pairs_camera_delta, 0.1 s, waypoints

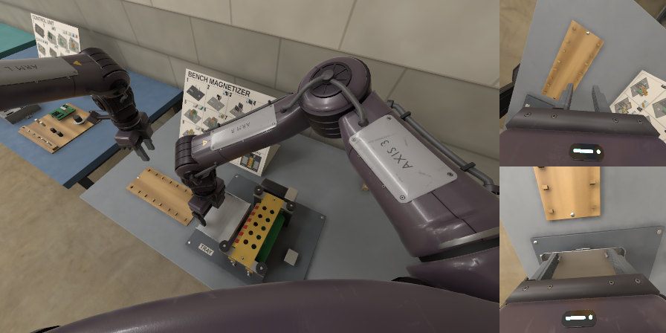R -121 138 661, 0 59 81, 49 -71 51, 95. L -329 -46 657, 0 59 81, 8 -81 59, 36. Base. Camera 1508, 0 -59 -81

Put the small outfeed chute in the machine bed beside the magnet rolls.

R: position x=+0 y=+10 z=+13 rotation rx=-0.6 ry=+0.7 rz=-0.5 grip=-10 | L: position x=+1 y=+0 z=+0 rotation rx=+0.0 ry=-0.1 rz=+0.1 | base forward=+0 left=+0 turn_left=+0.0
